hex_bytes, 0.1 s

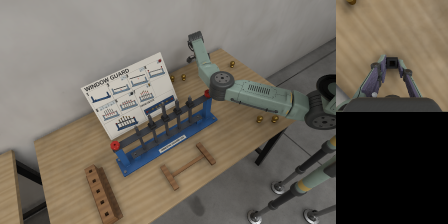R 153 847 917, 26 97 -4, -14 0 -99, 28. Base. Camera 874, -8 80 60, 100 9 0

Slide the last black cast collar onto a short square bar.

7FF86F74681D800792FFF800800800
